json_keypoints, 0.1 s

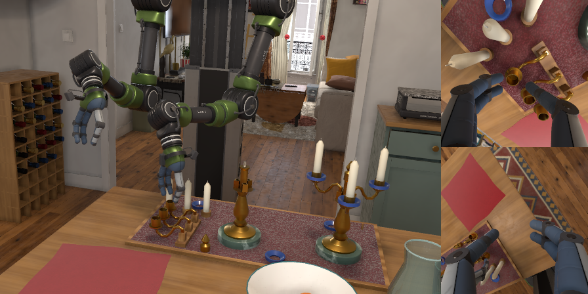R 542 -252 254, 34 -2 -94, -52 -83 -17, 51, tips 0 -35 145, 12 33 146, -12 33 146. L 517 -3 104, -4 -4 -100, 72 69 -6, 37, tips 0 27 145, 12 -26 146, -12 -27 146. Base. Camera 1687 325 632, -94 -15 -30, -18 98 6
{"right": {"points": [500.7, -248.9, 366.7, 560.2, -222.0, 260.0, 523.0, -281.3, 247.9], "thumb": [0.0, -34.8, 145.5], "index": [11.5, 33.4, 146.3], "middle": [-11.5, 33.4, 146.3]}, "left": {"points": [522.6, 2.3, 223.3, 537.7, 17.0, 101.8, 496.8, -22.0, 105.3], "thumb": [0.0, 27.2, 145.1], "index": [11.5, -26.4, 146.2], "middle": [-11.5, -26.6, 146.4]}, "base": [0.0, 0.0, 0.000]}

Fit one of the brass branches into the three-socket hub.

{"right": {"points": [500.7, -248.6, 366.7, 560.2, -221.9, 260.0, 523.0, -281.1, 248.0], "thumb": [0.0, -34.6, 145.0], "index": [11.5, 32.9, 146.4], "middle": [-11.5, 32.9, 146.4]}, "left": {"points": [522.5, 2.5, 198.4, 535.1, 14.8, 77.1, 499.2, -19.6, 80.1], "thumb": [0.0, 23.2, 145.1], "index": [11.5, -22.4, 146.2], "middle": [-11.5, -21.6, 146.4]}}
